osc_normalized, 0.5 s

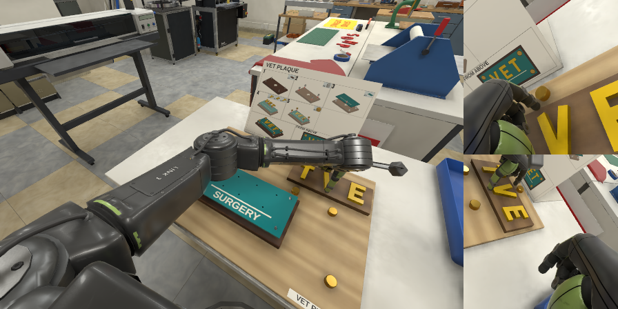R 391 -355 171, 1 0 -100, 90 44 1, 32, tips 15 14 124, 15 80 125, 6 44 74, -10 40 66, -21 39 59. L 573 -99 52, 0 1 -100, -100 -5 0, 55, tips 15 1 125, 15 -94 126, 6 -43 74, -10 -40 66, -21 -39 60. Base. Camera 97 30 531, 65 29 -70, 40 -92 0

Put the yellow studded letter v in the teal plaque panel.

[0.000, 0.000, 0.000, 0.000, 0.000, 0.000, 0.33, 0.000, 0.000, 0.000, 0.000, 0.000, 0.000, 0.000, 0.000, 0.000, 0.000, 0.000, 0.000, 0.000, 0.000, 0.000, -0.001, 0.004, -0.044, 0.000, 0.000, 0.000, -0.11, 0.000, -0.012, 0.000, 0.000, 0.016, 0.000, 0.000, 0.000, 0.000, 0.000, 0.000, 0.000, 0.000, 0.000, 0.000, 0.000, 0.000, 0.000]
